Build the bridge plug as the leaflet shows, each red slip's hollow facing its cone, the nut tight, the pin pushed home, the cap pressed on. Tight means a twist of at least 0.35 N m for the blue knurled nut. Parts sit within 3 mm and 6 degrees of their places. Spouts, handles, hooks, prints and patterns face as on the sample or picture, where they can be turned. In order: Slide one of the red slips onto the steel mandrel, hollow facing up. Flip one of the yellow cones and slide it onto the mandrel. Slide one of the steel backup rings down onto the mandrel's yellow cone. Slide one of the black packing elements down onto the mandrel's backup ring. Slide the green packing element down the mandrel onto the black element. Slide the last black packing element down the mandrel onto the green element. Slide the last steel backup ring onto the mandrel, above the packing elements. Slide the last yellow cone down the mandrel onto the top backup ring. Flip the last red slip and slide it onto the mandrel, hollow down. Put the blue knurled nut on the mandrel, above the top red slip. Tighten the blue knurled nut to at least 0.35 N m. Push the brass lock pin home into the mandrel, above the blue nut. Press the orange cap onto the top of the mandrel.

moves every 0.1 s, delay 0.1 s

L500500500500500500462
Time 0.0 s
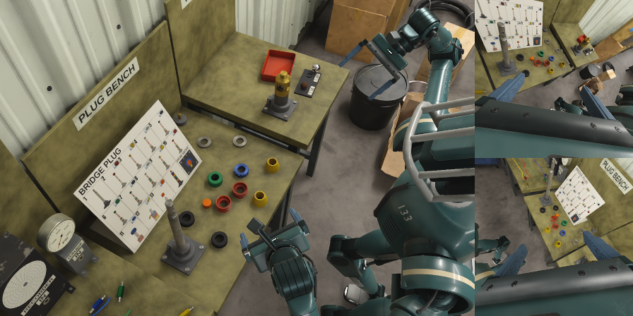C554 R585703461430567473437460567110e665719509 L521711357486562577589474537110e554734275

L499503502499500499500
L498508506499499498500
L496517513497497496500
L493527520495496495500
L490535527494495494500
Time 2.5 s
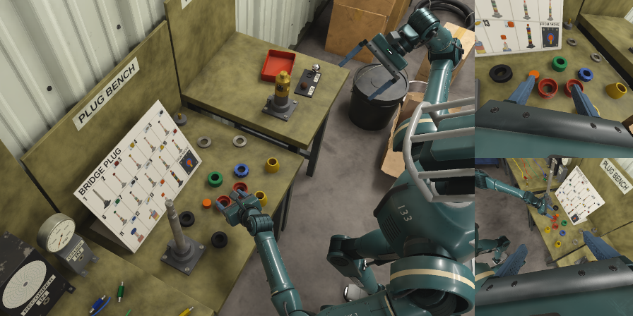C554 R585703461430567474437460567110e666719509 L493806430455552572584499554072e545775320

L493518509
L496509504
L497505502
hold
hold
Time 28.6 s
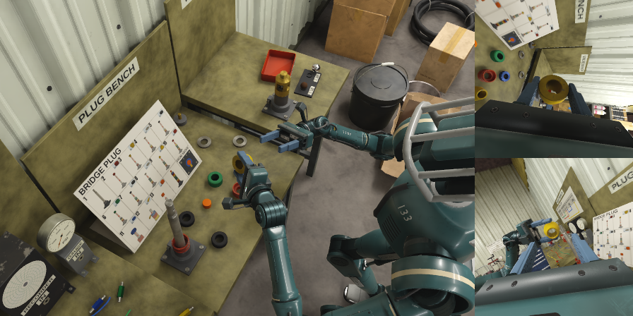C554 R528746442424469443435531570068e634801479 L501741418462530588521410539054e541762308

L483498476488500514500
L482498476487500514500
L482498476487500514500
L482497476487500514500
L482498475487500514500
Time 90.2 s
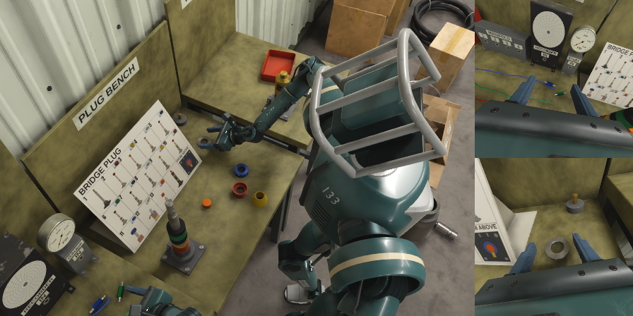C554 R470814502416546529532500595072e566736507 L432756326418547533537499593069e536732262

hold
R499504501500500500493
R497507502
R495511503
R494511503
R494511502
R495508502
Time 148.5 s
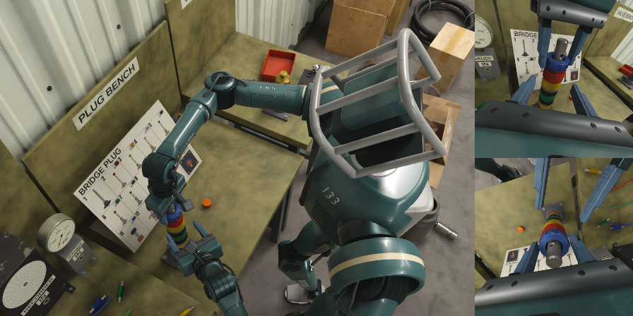C554 R459752388501600500469500405060e493703455 L465756376449532579584500554068e534743270

R500500500500442500500
R500500500501442500500
R500500500501443499500
R500500499500446499500
R500500500500465499500
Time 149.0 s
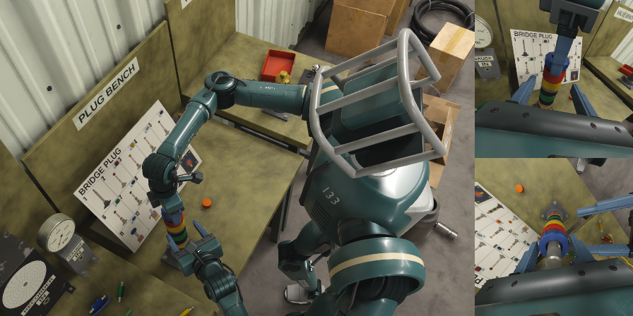C554 R459752388500600501565500424060e493703454 L465756376449532579584500554068e534743270

R500500500
R500500500500498500500
R500500500500500500485
R500500500
hold
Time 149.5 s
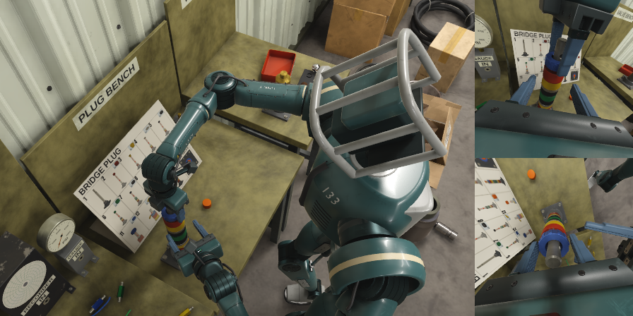C554 R459752388500600500580500440056e493703454 L465756376449532579584500554068e534743270

hold
R500500500500504501500
R500500500500523501491
R500500500500544501500
R500500500500555501500
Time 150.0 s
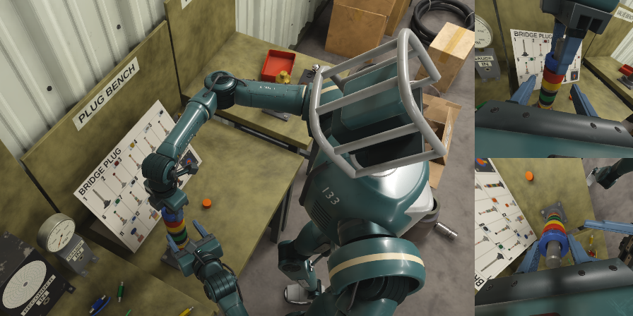C554 R459752388501600500565500424051e493703454 L465756376449532579584500554068e534743270

R500500500500557501500
R500500500500558501500
R500500500501558502500
R500500500501558502500
R500500500501558501500
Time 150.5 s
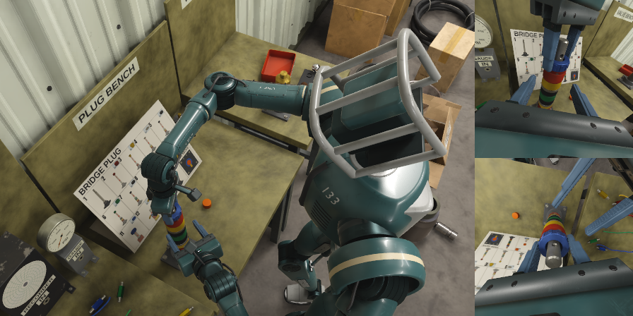C554 R459752388501600500468500405051e493703455 L465756376449532579584500554068e534743270

R500500500500557501500
R500500500501557501500e500497500
R500500500501557501500
R500500500500558501500
R500500500500558501500
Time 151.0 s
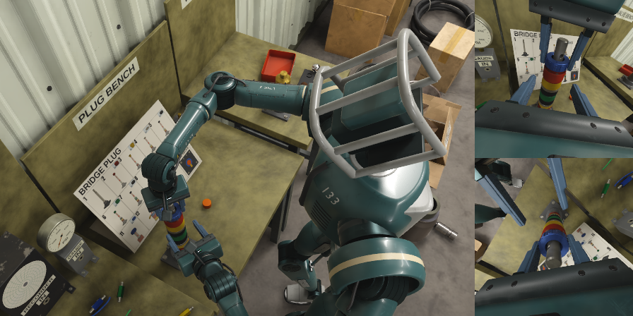C554 R459752388501600500402501478051e493703455 L465756376449532579584500554068e534743270

R500500500500558501500
R500500500501558501500
R500500500501558501500
R500500500501557501500
R500500500501557501500
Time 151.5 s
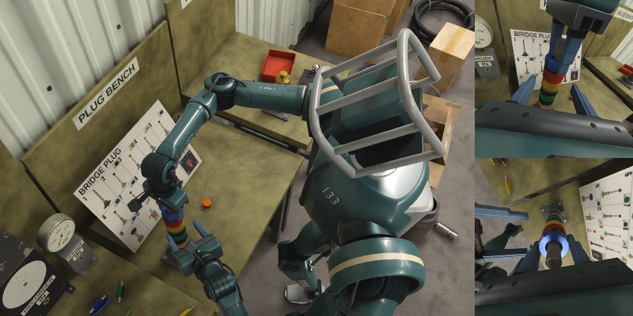C554 R459752388501600499432501573051e493704455 L465756376449532579584500554068e534743270

R500500500501558501500
R500500500501558501500
R500500500502557501500
R500500500502557501500
R500500500502558501500
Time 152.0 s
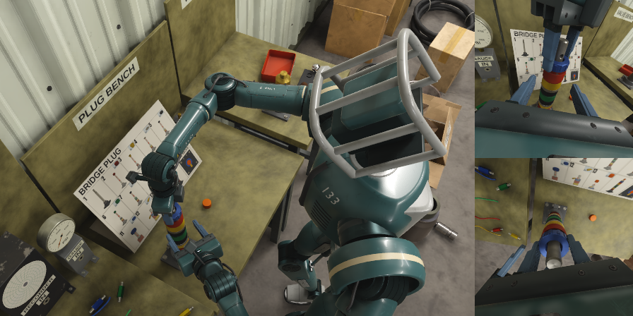C554 R459752388500600498528501596051e493705455 L465756376449532579584500554068e534743270

R500500500502558501500
R500500500501558500500
R500500500501557500500
R500500500501557500500
R500500500500554500500
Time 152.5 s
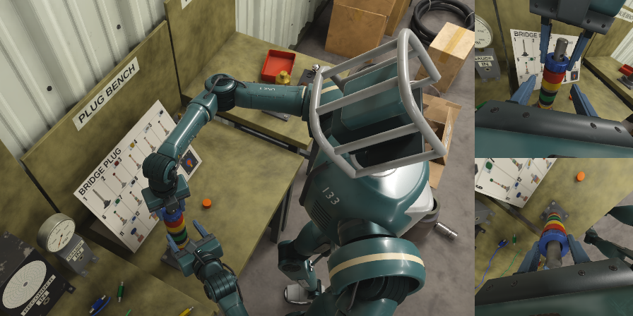C554 R459752388500600500597500525051e493705455 L465756376449532579584500554068e534743270

R500500500500535500500
R500500500500514500500
hold
hold
R500500500500500500510
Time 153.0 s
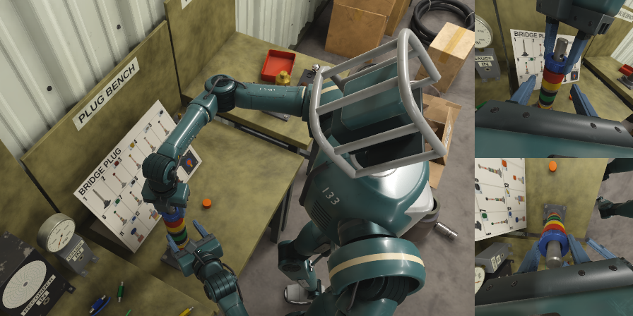C554 R459752388500600500599500484051e493706455 L465756376449532579584500554068e534743270

R500500500500500500509
hold
hold
R500500500500496500500
R500500500501477500500
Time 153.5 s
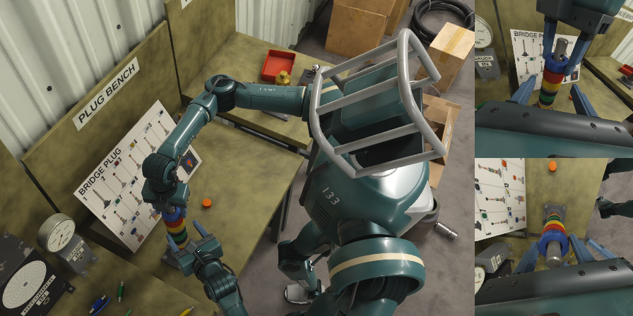C554 R459752388500600500599500484060e493706455 L465756376449532579584500554068e534743270

R500500500501456500500
R500500500500445499500
R500500500500443499500
R500500500500442500500
R500500500500442500500
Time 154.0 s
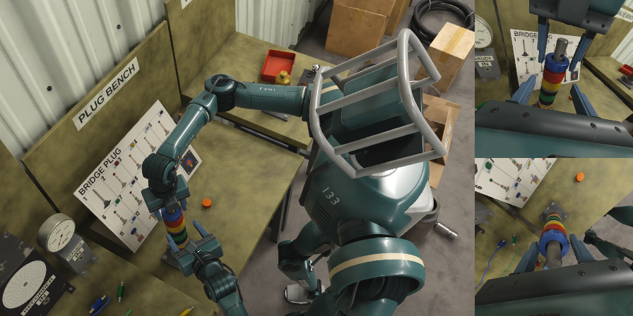C554 R459752388500600500579500562060e493705455 L465756376449532579584500554068e534743270

R500500500500443499500
R500500500500443499500
R500500500500442499500
R500500500500442500500
R500500500500443500500
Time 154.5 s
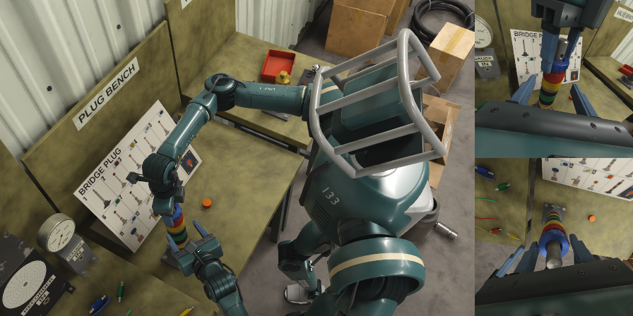C554 R459752388500600500486500599060e493704455 L465756376449532579584500554068e534743270

R500500500500443500500
R500500500500443499500
R500500500500443499500
R500500500500443499500
R500500500500442500500
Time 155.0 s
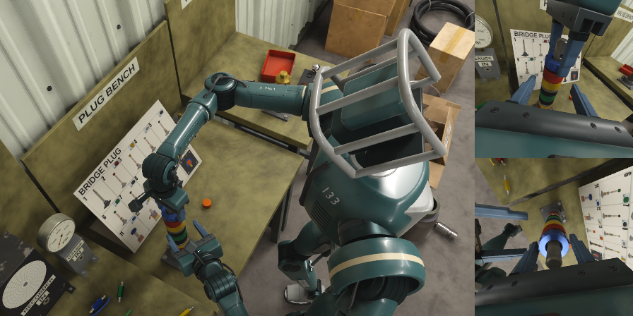C554 R459752388500600500408500540060e493704455 L465756376449532579584500554068e534743270

R500500500500442500500
R500500501500442500500
R500500500500443499500
R500500500500443499500
R500500500500443499500
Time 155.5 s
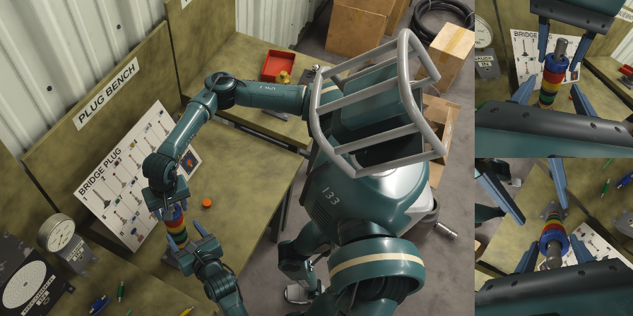C554 R459752388500600500419500441060e493703455 L465756376449532579584500554068e534743270

R500500500500442500500
R500500500500442500500
R500500500501443500500
R500500500501443499500
R500500500500442499500
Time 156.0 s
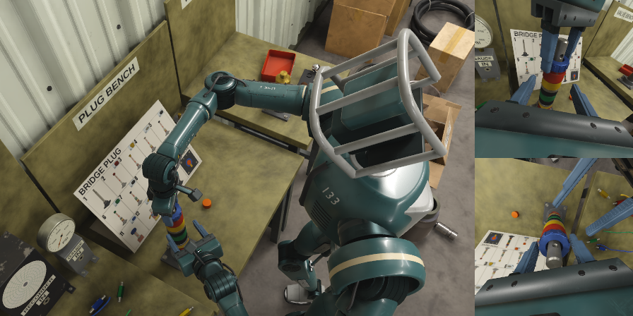C554 R459752388500600500510500400060e493703455 L465756376449532579584500554068e534743270

R500500500500443499500
R500500500500447500500
R500500500500465500500
hold
hold
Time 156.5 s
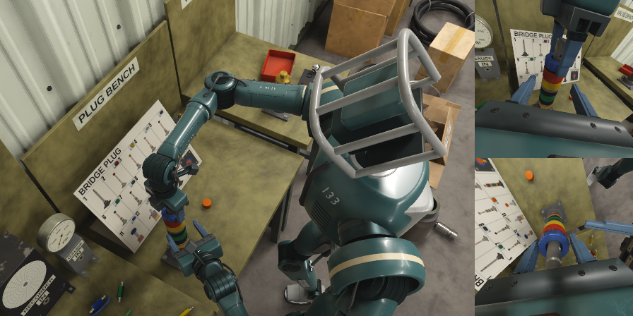C554 R459752388500600500580500440060e493703455 L465756376449532579584500554068e534743270

R500500500500500500485
hold
hold
hold
R500500500500504500500
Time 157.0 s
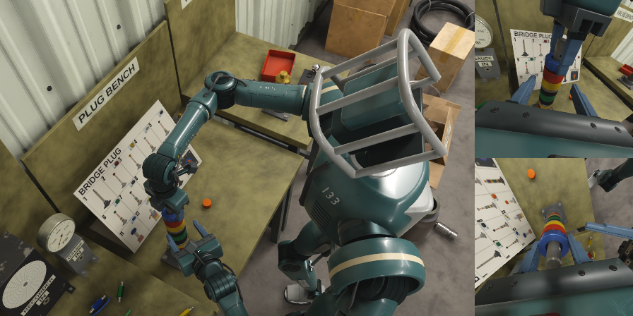C554 R459752388500600500580500440051e493703455 L465756376449532579584500554068e534743270

R500500500500523500492
R500500500500544500500
R500500500500555501500
R500500500500558501500
R499500500500558501500
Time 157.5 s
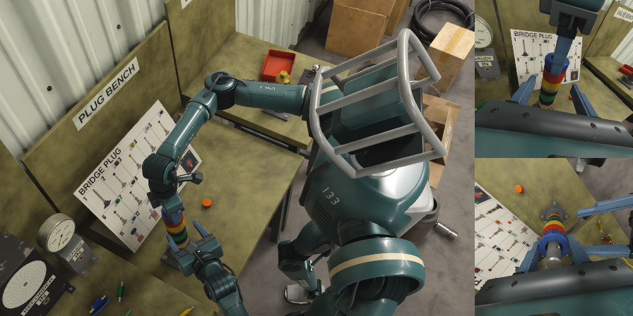C554 R459752388500600500530500405051e493703455 L465756376449532579584500554068e534743270

R499500500500558501500
R499500501500558501500
R499500501501557501500e500498500
R499500501501557501500
R500500501501558501500
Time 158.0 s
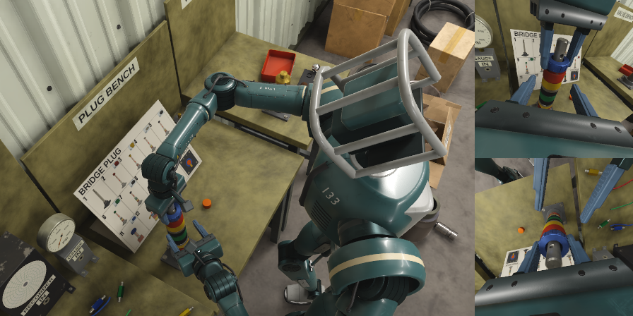C554 R459752387501600499433500425051e493703455 L465756376449532579584500554068e534743270

R500500501501558501500
R500500501501558501500
R500500501501558501500
R500500501501558501500
R500500501501557501500
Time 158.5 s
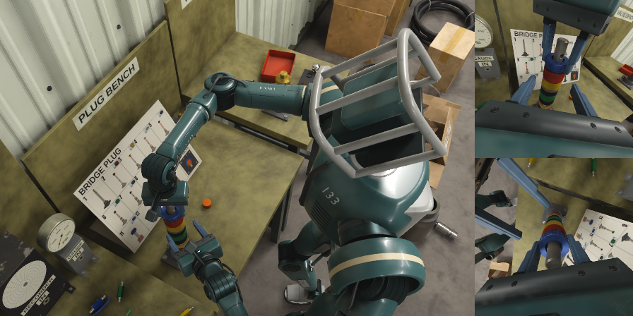C554 R459753387501600499402501520051e493704455 L465756376449532579584500554068e534743270

R500500501501557501500
R500500501501557501500
R501500501501558501500
R501500501502558501500
R501500501502557501500
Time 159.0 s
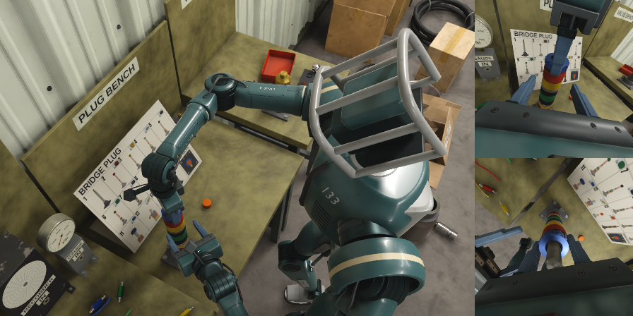C554 R459753388500600498467502594051e493705455 L465756376449532580584500554068e534743270

R501500501502558501500e500495500
R501500501502558500500
R501500501501558500500
R501500500501557500500
R501500500501557500500
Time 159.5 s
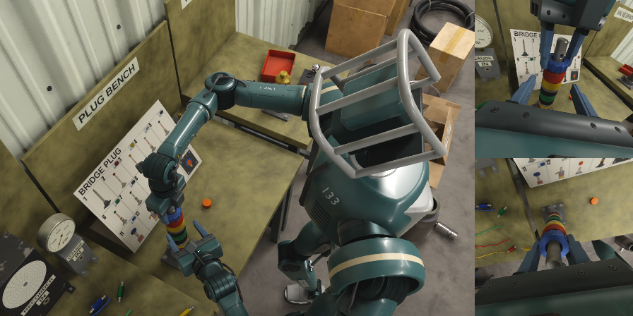C554 R459753388500600499565501576051e493704455 L465756376449532580584500554068e534743270

R501500500501557500500
R501500500501558500500
R501500500501554500500
R500500500501534500500
R500500500501513500500
